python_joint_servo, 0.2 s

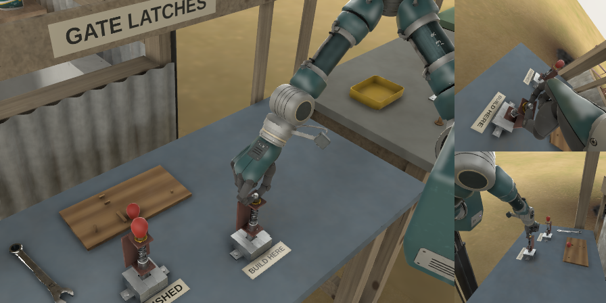R joints 127 26 -140 121 116 -12 -10, 420 34 151, 0 1 -100, 25 97 1, 5, tips 18 32 106, 19 60 109, 7 45 62, -10 43 56, -22 42 51. Torso joints 723. Base. Camera 103 683 837, 41 -68 -61, -84 -55 5
arm.servo_j([2.224, 0.447, -2.440, 2.113, 2.033, -0.203, -0.166])
arm.gripper.move(0.005)
arm.move_thumb(0.018, 0.032, 0.106)
arm.move_index(0.019, 0.060, 0.109)
arm.move_middle(0.007, 0.045, 0.062)
arm.move_ring(-0.010, 0.043, 0.056)
arm.move_little(-0.022, 0.042, 0.051)
torso.move(0.723)
base.move(0.000, 0.000, 0.000)

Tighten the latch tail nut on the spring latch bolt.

arm.servo_j([2.305, 0.355, -2.540, 2.141, 1.927, -0.086, 0.058])
arm.gripper.move(0.000)
arm.move_thumb(0.019, 0.042, 0.101)
arm.move_index(0.021, 0.048, 0.102)
arm.move_little(-0.021, 0.042, 0.051)
torso.move(0.724)
